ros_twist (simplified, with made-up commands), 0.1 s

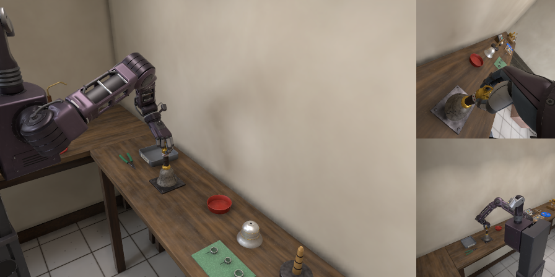R 496 -68 160, 0 0 -100, -3 -100 0, 21, tips 14 23 104, 20 56 105, 5 57 105, -8 34 53, -18 33 48. Base. Camera -146 -967 768, 62 64 -46, 72 -69 1

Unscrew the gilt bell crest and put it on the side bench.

twist: {linear: {x: 0.000, y: 0.000, z: 0.000}, angular: {x: 0.00, y: 0.01, z: 2.05}}
gripper: {position: 0.006}
thumb: {thumb_x: 0.000, thumb_y: 0.000, thumb_z: 0.000}
index: {index_x: -0.003, index_y: -0.015, index_z: -0.002}
middle: {middle_x: -0.006, middle_y: -0.014, middle_z: -0.004}
ring: {ring_x: 0.000, ring_y: 0.000, ring_z: 0.000}
little: {little_x: -0.002, little_y: 0.000, little_z: -0.014}
cmd_vel: {linear: {x: 0.000, y: 0.000}, angular: {z: 0.00}}
